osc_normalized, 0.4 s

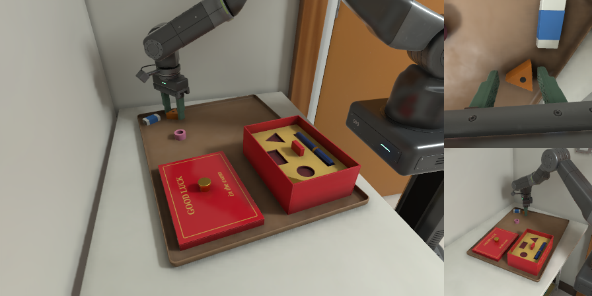R 687 -255 25, 0 0 -100, 63 -77 0, 53. Base. Camera 670 538 433, -14 -81 -58, -98 18 -2

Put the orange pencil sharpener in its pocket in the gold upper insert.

[-0.002, -0.002, -0.001, 0.000, 0.000, 0.000, 0.50, 0.000, 0.000, 0.000]
